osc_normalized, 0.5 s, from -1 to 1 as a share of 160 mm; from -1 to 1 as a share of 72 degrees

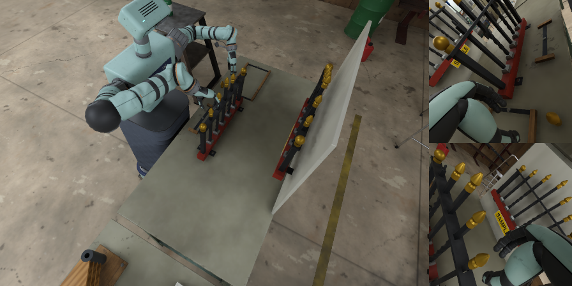R 392 -63 317, 9 1 -100, 87 49 8, 32, tips 12 17 105, 20 62 105, 5 62 105. L 285 407 123, 0 0 -100, -73 68 0, 39, tips 13 -14 104, 20 -65 105, 6 -65 105. Base. Camera 694 -620 1015, -23 49 -84, 88 48 4

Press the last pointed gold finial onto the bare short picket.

[-0.044, -0.652, 0.003, 0.004, 0.014, 0.016, 0.20, 0.000, 0.000, 0.000, 0.000, 0.000, 0.000, 0.000, 0.000, 0.000, -0.190, -0.157, -0.244, 0.000, -0.004, -0.200, 0.03, 0.000, 0.000, 0.000, 0.000, 0.000, 0.000, 0.000, 0.000, 0.000, 0.000, 0.000, 0.000]
